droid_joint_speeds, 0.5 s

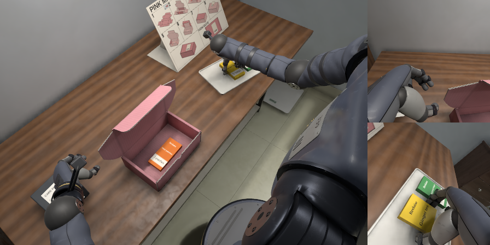R joints 28 22 -15 63 -9 -99 107, 522 -449 800, -1 -1 -100, -29 -96 1, 66, tips 15 7 125, 24 88 125, 6 87 125, -10 40 66, -21 40 60. L joints 14 58 -23 102 67 -37 45, 554 281 971, 14 -65 -74, -98 -21 0, 35, tips 15 -22 124, 24 -72 125, 6 -72 125, -10 -40 66, -22 -39 60. Torso joints 789. Base. Camera 136 355 1648, 36 -43 -83, -78 -63 -2

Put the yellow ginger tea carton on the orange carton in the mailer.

[0.00, 0.00, 0.00, 0.00, 0.00, 0.00, 0.00, 0.57, 0.000, 0.005, 0.000, 0.000, -0.011, 0.001, 0.000, -0.013, 0.000, 0.000, 0.000, 0.000, 0.000, 0.000, 0.000, 0.00, 0.00, 0.00, 0.00, 0.01, 0.00, 0.00, 0.63, 0.000, 0.000, 0.000, 0.000, 0.000, 0.000, 0.000, 0.000, 0.000, 0.000, 0.000, 0.000, 0.000, 0.000, 0.000, 0.000, 0.000, 0.000, 0.000]
